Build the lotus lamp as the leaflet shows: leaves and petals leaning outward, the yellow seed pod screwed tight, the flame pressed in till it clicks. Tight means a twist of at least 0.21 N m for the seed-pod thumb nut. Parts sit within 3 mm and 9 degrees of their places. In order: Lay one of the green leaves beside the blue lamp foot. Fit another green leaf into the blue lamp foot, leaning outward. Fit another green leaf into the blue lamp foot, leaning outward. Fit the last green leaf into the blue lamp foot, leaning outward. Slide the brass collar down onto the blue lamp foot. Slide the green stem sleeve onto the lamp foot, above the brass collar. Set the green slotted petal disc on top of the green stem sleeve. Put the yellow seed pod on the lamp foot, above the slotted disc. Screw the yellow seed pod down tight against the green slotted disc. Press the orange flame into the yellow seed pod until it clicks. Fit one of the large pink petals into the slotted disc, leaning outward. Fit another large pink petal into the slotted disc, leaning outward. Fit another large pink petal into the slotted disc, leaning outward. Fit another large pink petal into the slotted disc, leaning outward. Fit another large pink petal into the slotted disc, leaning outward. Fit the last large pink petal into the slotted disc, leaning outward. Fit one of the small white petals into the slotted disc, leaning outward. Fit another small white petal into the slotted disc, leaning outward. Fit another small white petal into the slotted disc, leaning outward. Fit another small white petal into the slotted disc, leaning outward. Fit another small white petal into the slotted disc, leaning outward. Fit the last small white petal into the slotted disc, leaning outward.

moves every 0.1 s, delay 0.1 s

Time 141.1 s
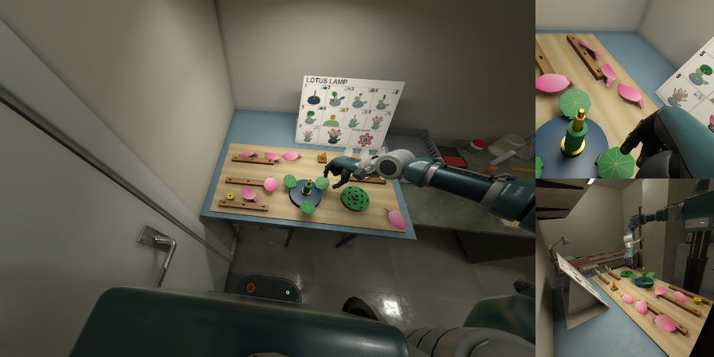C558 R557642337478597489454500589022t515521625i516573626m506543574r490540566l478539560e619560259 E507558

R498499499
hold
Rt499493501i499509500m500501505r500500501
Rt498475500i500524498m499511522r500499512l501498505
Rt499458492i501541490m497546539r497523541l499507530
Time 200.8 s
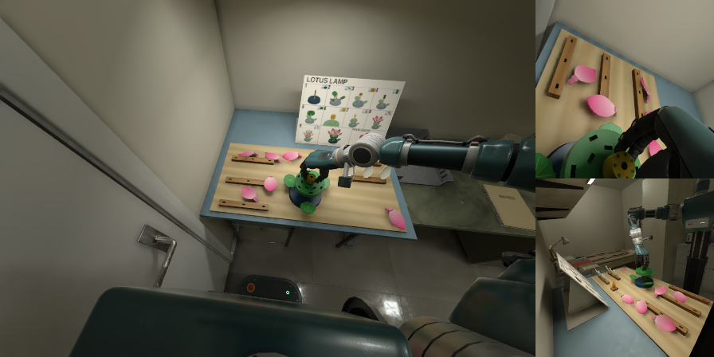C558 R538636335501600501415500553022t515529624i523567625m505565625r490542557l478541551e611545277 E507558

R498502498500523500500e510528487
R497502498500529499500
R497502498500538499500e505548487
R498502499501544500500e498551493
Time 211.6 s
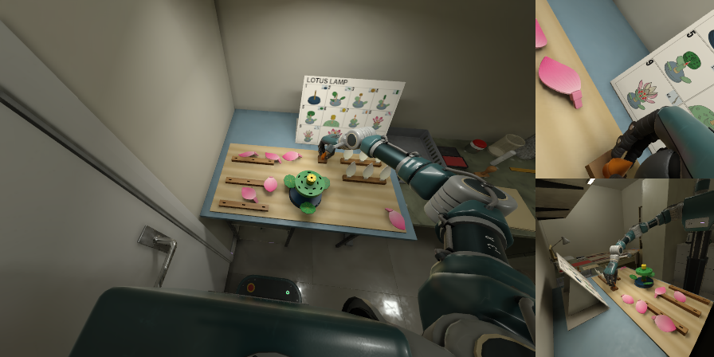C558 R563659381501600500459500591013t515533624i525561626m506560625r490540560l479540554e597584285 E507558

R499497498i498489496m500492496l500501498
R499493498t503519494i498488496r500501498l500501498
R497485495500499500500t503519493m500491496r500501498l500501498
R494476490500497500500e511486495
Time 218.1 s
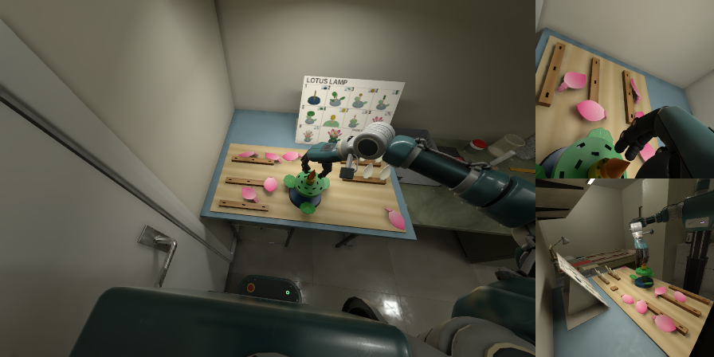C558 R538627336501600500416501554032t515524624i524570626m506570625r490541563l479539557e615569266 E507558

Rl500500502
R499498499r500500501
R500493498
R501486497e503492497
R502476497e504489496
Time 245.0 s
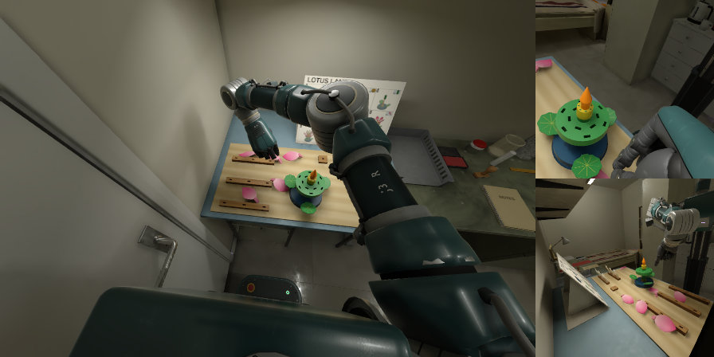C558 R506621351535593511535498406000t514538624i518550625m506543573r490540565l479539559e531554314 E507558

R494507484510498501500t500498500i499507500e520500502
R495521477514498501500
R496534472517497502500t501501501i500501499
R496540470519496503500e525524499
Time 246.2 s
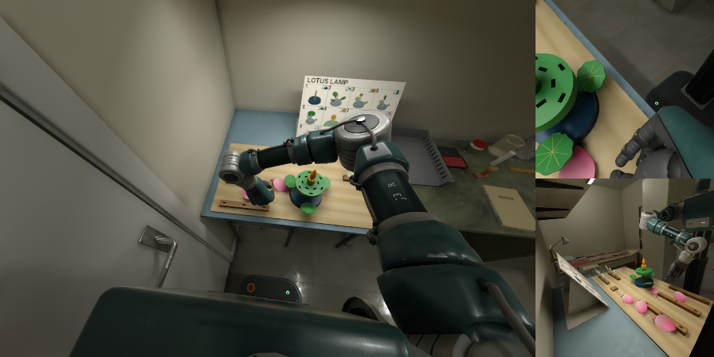C558 R502650330526577558541545421000t515537624i516556626m506543574r490540566l479539559e547569313 E507558

hold
R501504503
R503509507
R506515511
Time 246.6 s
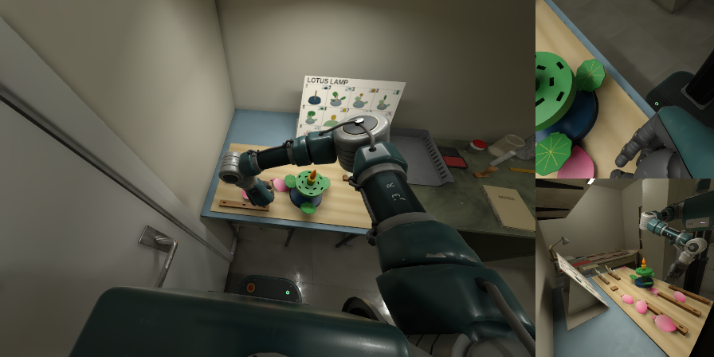C558 R502651331526578557541545421000t515538624i516556626m506543574r490540566l479539559e547569313 E507558

R507519514
R506520512
R503518509
R501516504
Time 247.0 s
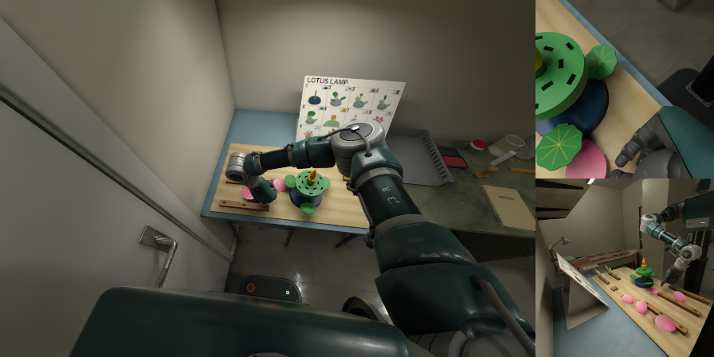C558 R505659336527578557541545420000t515538624i516556626m506543574r490540566l479539559e546573312 E507558

R500513500
R500509499
R500506500
R502503504
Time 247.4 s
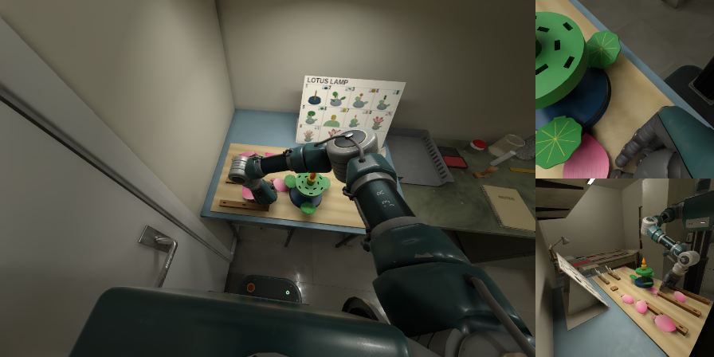C558 R505665337526578557541545420000t515538624i516556626m506543574r490540566l479539559e545577311 E507558

R505501508
R507500510
R508499511
R508498510i500501500
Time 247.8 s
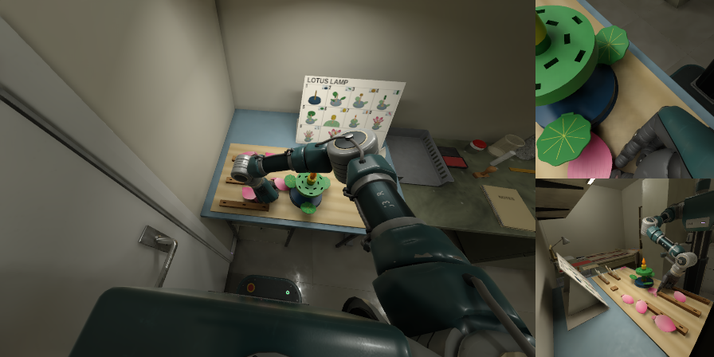C558 R507666341526578557541545420000t515538624i516555626m506543574r490540566l479539559e546577311 E507558

R507496509
R503488504
R499481500e502485504
R498480497e502486504
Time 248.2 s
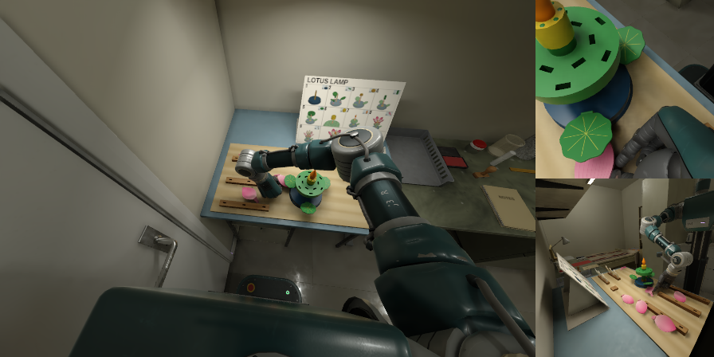C558 R510664344526578557541545421000t515538624i516556626m506543574r490540566l479539559e548575311 E507558

R498484498
R499491498
hold
hold
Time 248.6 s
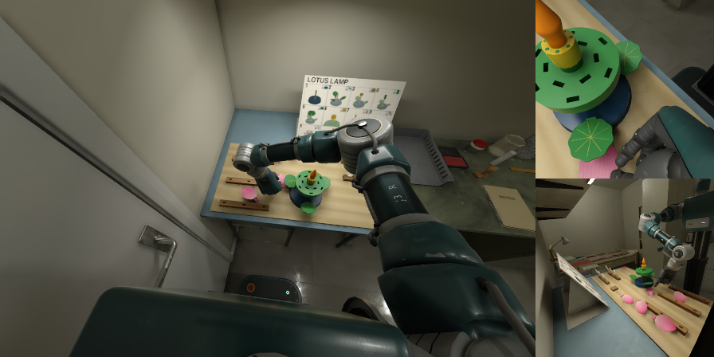C558 R510657344526578557541545421000t515538625i516556626m506543574r490540566l479539559e549570313 E507558

hold
hold
hold
hold
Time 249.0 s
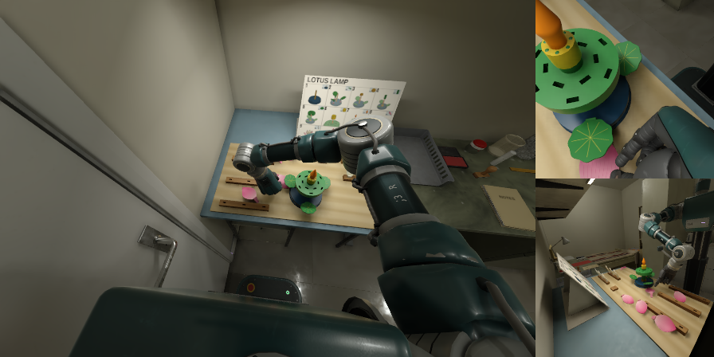C558 R510657344526578557541545421000t515538625i516556626m506543574r490540566l479539559e549570313 E507558

hold
hold
hold
hold
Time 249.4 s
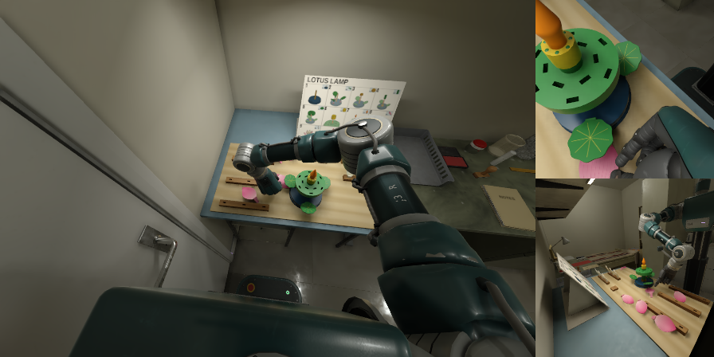C558 R510657344526578557541545421000t515538625i516556626m506543574r490540566l479539559e549570313 E507558

hold
hold
hold
hold
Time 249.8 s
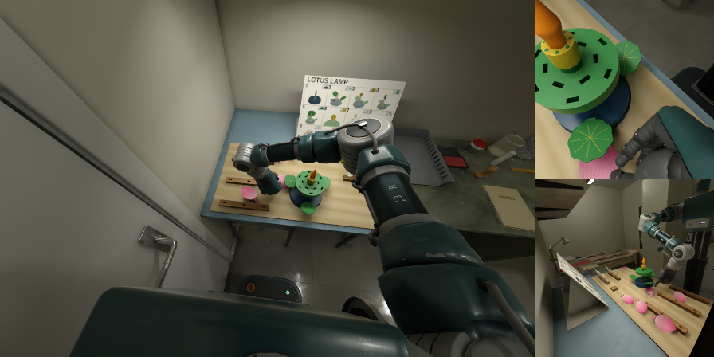C558 R510657344526578557541545421000t515538625i516556626m506543574r490540566l479539559e549570313 E507558

R499499500499505500500t500498500i500502500
R498498501498513502500t500492500i499507500
R498497503497525504500t500487500i499513500
R498496505496535505500
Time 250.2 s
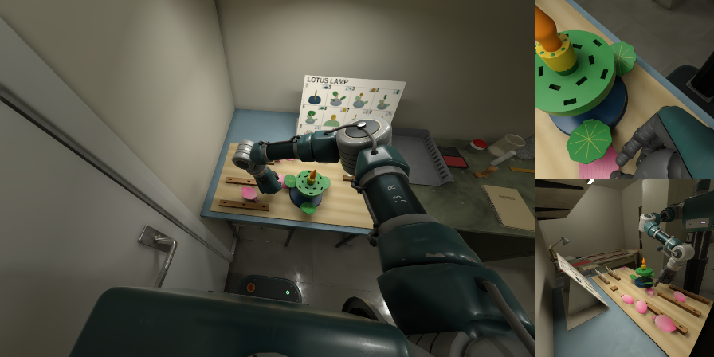C558 R509656344530579554533544417001t515535625i516558626m506543574r490540566l479539559e549571312 E507558

R498496506496542507500
R499496506496546509500e504508497
R501495507498548510500e512505497
R501495507500548510500e521505495
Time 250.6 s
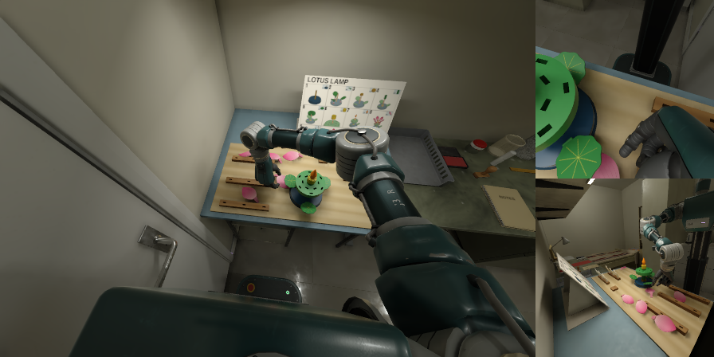C558 R510655346546585525476539411017t515525624i515569626m507543574r490540566l479539559e549576311 E507558

R501496506502548509500e529506492
R502495506504548509500e537505490
R502495505506548508500e543503487
R503495504508548507500e546500485
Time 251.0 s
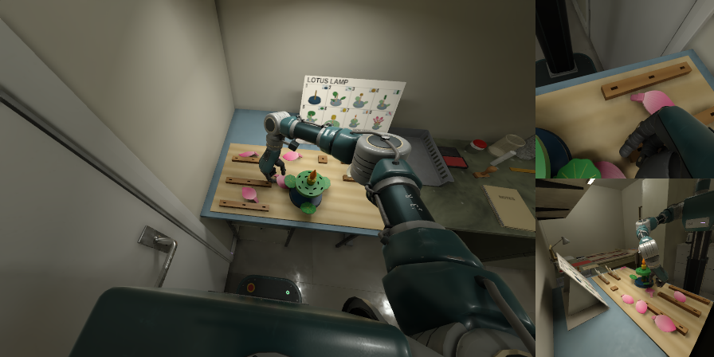C558 R510654348540591494419532452017t515524624i515569626m507543574r490540566l479539559e561578308 E507558

R502496504509548506500e545498482
R501495504510548504500
R501495502510545502500
R500496502510542501500
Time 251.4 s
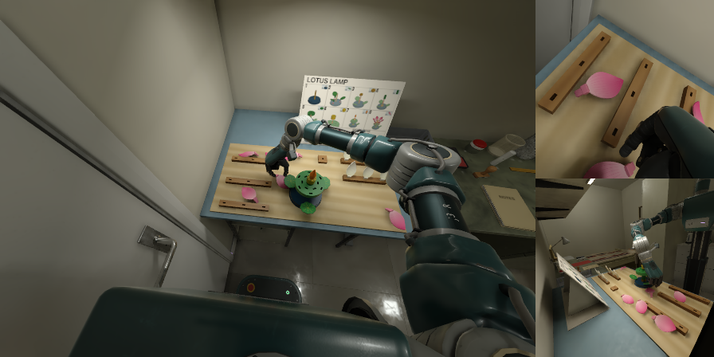C558 R510652350523596482406527521017t515524624i515569626m507543574r490540566l479539559e579577302 E507558

R500496502509540500500e516500490
R499496502508540499500
R499497501508541497500
R499496502509544495500
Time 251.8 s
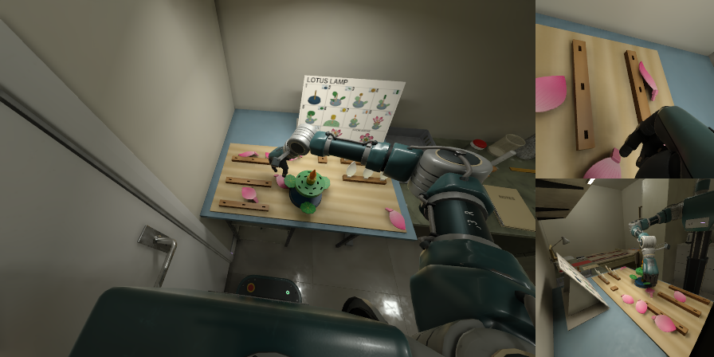C558 R510650351513598484436521574017t515524624i515569626m507543574r490540566l479539559e587576297 E507558

R498495503509547493500
R499496503508548491500
R498496503506548490500e461511517
R499497503504548489500e453509519
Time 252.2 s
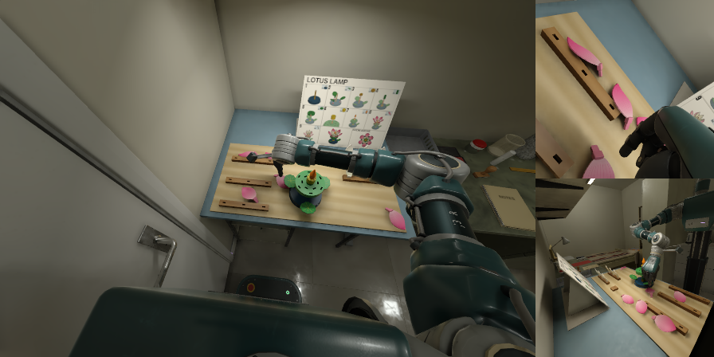C558 R511649353512599487497513599017t515524624i515569626m507543574r490540566l479539559e580581300 E507558

R499498503502546489500
R499502501501537490500
R499505500500527492500
R499507499500516495500
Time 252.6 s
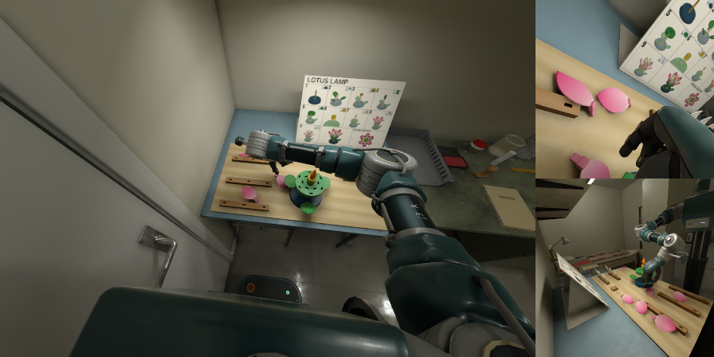C558 R511648354516597483558505581017t515524624i515569626m507543574r490540566l479539559e563585305 E507558

R499506499499507498500
hold
hold
R499501499
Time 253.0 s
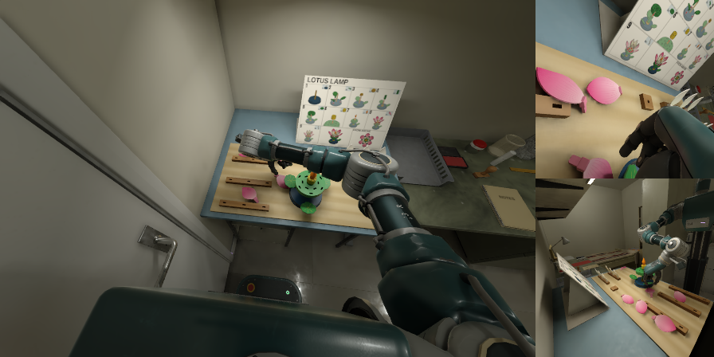C558 R511650354517596480570503571017t515524624i515569626m507543574r490540566l479539559e557587306 E507558

R497506501
R494512503501500499500
R492519504e484505501
R492524505500501499500
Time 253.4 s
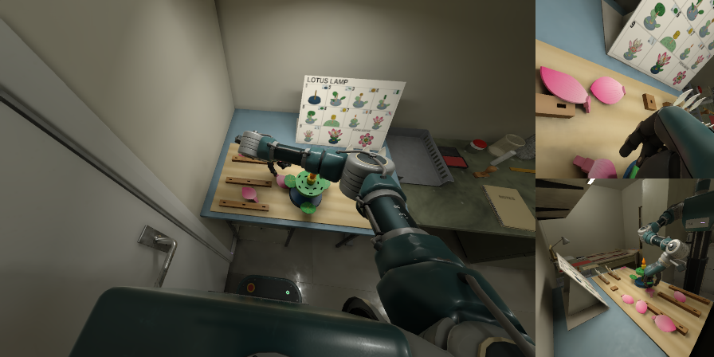C558 R510653355518596480570502571017t515524624i515569626m507543574r490540566l479539559e554589306 E507558

R496524502
R499519498
R501512497
R501507497
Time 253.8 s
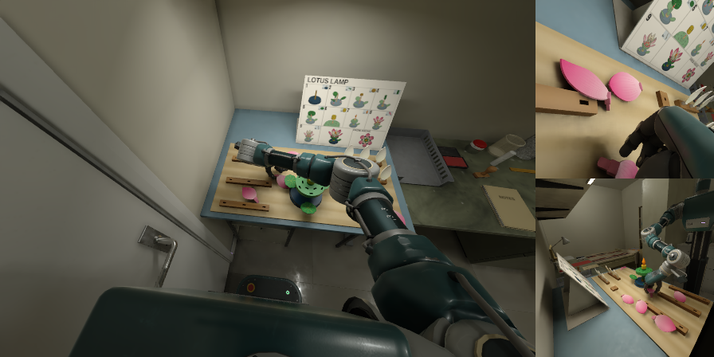C558 R509663356518596480571502571017t515524624i515569626m507543574r490540566l479539559e550592305 E507558

hold
hold
hold
R499499500t500506500i500494500
R499499501
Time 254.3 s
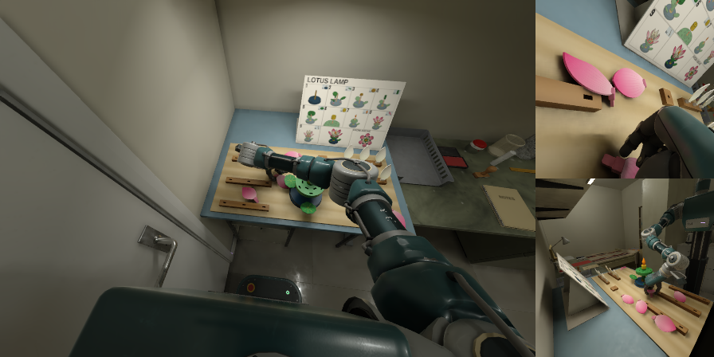C558 R509665356518596480571501571017t515524624i515569626m507543574r490540566l479539559e549593304 E507558

Rt500506500i500494500
Rt500505500i500494500
Rt500504500i500494500
Rt500505500i501493500
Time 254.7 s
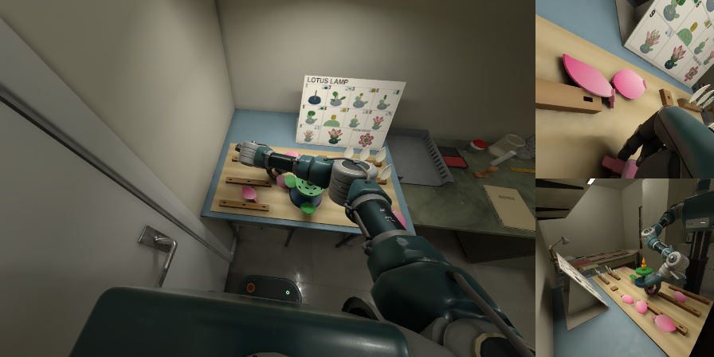C558 R509665357518596480571501571007t515531625i515562626m507543574r490540566l479539559e549593304 E507558

R499500499t500504499i501495499
Rt501509497i502490496m500500498r500500498l500500498
Rt501514495i502485494m500500497r500500497
Rt501515495i502485494m500500497l501500497
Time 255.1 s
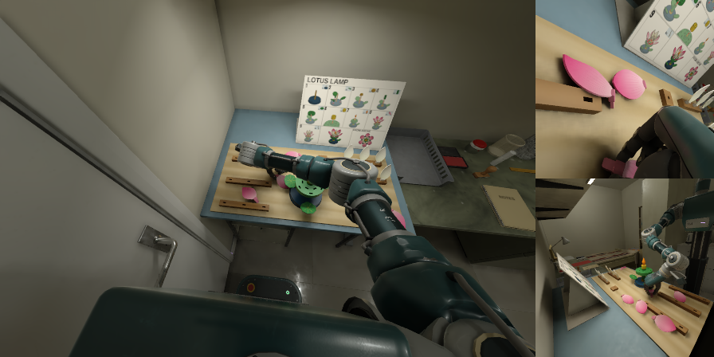C558 R509665357518596480571501571004t515533625i516559626m507543574r490540565l479539559e549593304 E507558

R496496499t501508498i501493498m500500497r500500497
R491491498m500500497r500500497l501501498
R482482498m500500497r500500497l500500498
R473471497m500500497r500500497l500500498
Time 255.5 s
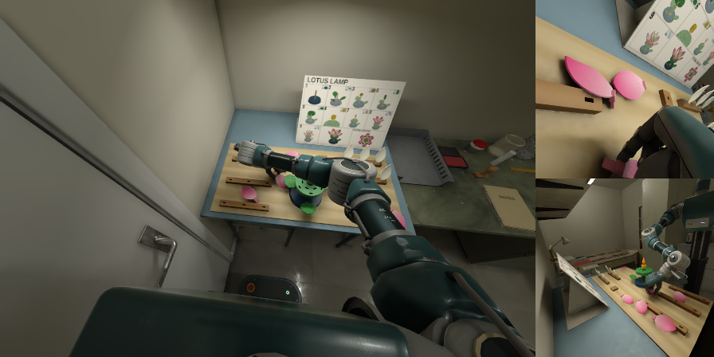C558 R507663356518596480571502571004t515533624i516559626m507544570r490540561l479539556e548592305 E507558

R467461497e480483509
R467455496m500500497r499501498l500501498e479479510
R475450495500499500500e488476510
R489446493500498500500t501508497i501492497m500501497e501468512
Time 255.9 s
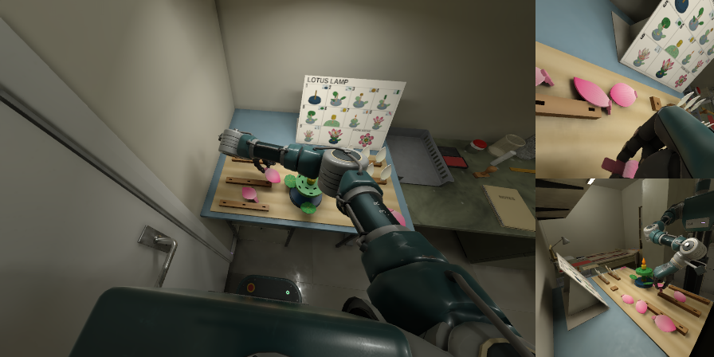C558 R495648355518596480571501571004t515533624i516559626m507544566r490540559l479540553e541586308 E507558

R504445492500497500500r500501499l500501499e515458513
R515444491500495500500t501510497i501490497e525446512
R524450488500494500500t502512496i502489496r500501499l500501499e533439508
R533461484500493500500t501513496i502487495m500500499r500501499e540442501
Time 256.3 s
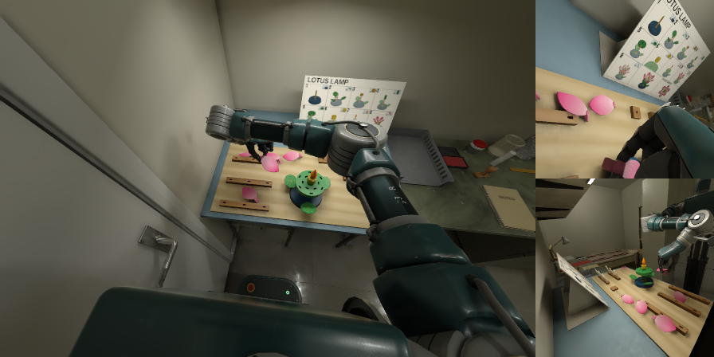C558 R495625352519597482567501574004t515533624i516559625m507545564r490541557l478541552e546569313 E507558

R542475480499492500500t502515495i503485494
R551488477499492500500t502516495i503484494r500501499
R556497474499492500500
R558499473499492500500e549443474
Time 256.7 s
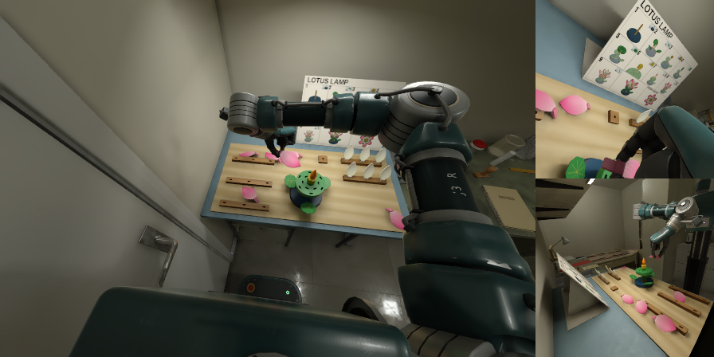C558 R512613345521597485558501581003t515533624i516559625m507545563r490542556l478542551e567553311 E507558

R557499473499492500500e547441469
R557497473500493499500e553473462
R556501473499493500500e557499456
R555502474500493500500e556507450
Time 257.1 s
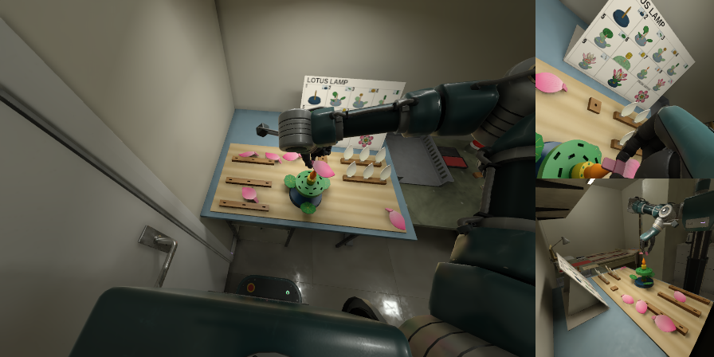C558 R537613334522597487548501588003t515533624i516559625m507545563r490543556l478542551e590537298 E507558

R549510476500492499500
R539523480500492499500
R528537485499492499500
R519550489499492500500
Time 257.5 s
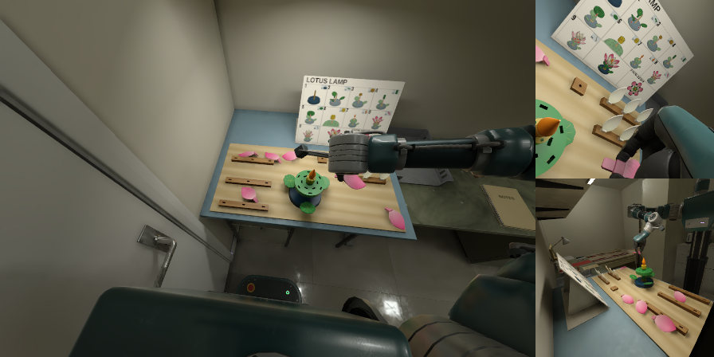C558 R558618325524597490538501593003t515533624i516559625m507545563r490543556l478542551e609542278 E507558

R515558492500493500500t503515495i502486495e512536484
R513560492501495500500t503517494i502484494
R512558492501496500500e505537488
R510552493t502516495e501531493
